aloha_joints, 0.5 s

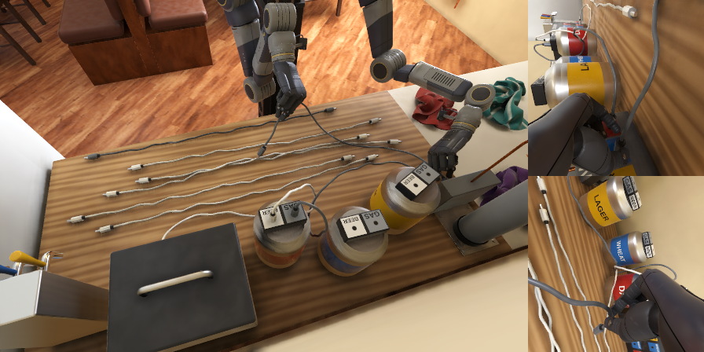R joints -24 24 5 132 -22 -112 -32, 416 -169 195, 20 -43 -88, 91 42 0, 0, tips 15 37 125, 16 53 126, 6 45 63, -10 43 56, -22 42 51. L joints 23 42 -2 56 55 -77 -132, 665 276 56, 73 -2 -69, 2 100 0, 12, tips 15 -27 124, 15 -66 125, 7 -44 74, -10 -40 66, -21 -39 59. Torso joints 565. Base. Camera 908 -370 736, -50 15 -85, 29 96 0
[0.404, 0.735, -0.033, 0.976, 0.952, -1.344, -2.296, 0.13, 0.015, -0.027, 0.124, 0.015, -0.066, 0.125, 0.007, -0.044, 0.074, -0.010, -0.040, 0.066, -0.021, -0.039, 0.059, -0.415, 0.416, 0.079, 2.312, -0.379, -1.953, -0.557, 0.00, 0.015, 0.037, 0.125, 0.016, 0.053, 0.126, 0.006, 0.045, 0.063, -0.010, 0.043, 0.056, -0.022, 0.042, 0.051, 0.565, 0.000, 0.000, 0.000]

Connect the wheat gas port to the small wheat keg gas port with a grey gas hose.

[0.404, 0.734, -0.033, 0.977, 0.952, -1.344, -2.295, 0.13, 0.015, -0.027, 0.124, 0.015, -0.066, 0.125, 0.006, -0.044, 0.074, -0.010, -0.041, 0.065, -0.021, -0.039, 0.059, -0.471, 0.238, 0.031, 2.393, -0.658, -1.973, -0.303, 0.00, 0.017, 0.058, 0.117, 0.020, 0.032, 0.117, 0.006, 0.044, 0.063, -0.010, 0.043, 0.056, -0.021, 0.041, 0.051, 0.565, 0.000, 0.000, 0.000]
